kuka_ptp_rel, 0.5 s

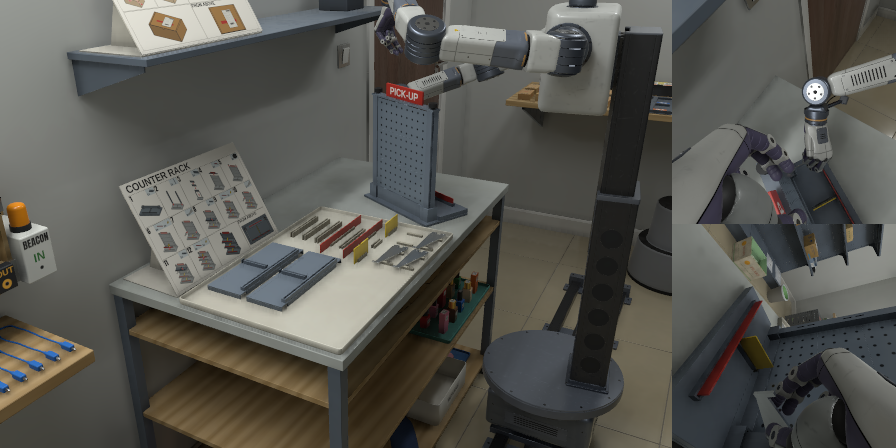R joints 63 26 -82 58 129 -70 -139, 575 -52 135, 25 51 -82, -80 59 12, 14, tips 15 32 125, 23 61 126, 6 61 125, -10 40 66, -22 39 60. L joints 94 19 -65 77 94 -98 31, 545 17 494, -45 1 -89, -74 55 38, 36, tips 15 -22 124, 24 -74 125, 6 -74 125, -10 -40 65, -21 -39 59. Torso joints 829. Base. Camera -45 1941 791, 36 -84 -40, -92 -39 -2

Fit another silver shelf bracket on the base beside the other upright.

R: PTP_REL {A1 1.12, A2 4.24, A3 1.03, A4 6.19, A5 -0.47, A6 -0.36, A7 3.24}
R: GRIP(13.9)
L: PTP_REL {A1 -0.65, A2 3.85, A3 -0.74, A4 4.40, A5 -0.99, A6 -1.92, A7 -3.60}
L: GRIP(39.0)
L: SET_thumb({thumb_x 0.0, thumb_y 4.7, thumb_z 0.5})
L: SET_index({index_x 0.7, index_y -1.2, index_z 0.0})
L: SET_middle({middle_x 0.0, middle_y -1.1, middle_z 1.0})
L: SET_ring({ring_x 0.1, ring_y 0.3, ring_z 1.0})
L: SET_little({little_x 0.3, little_y 0.0, little_z 1.4})
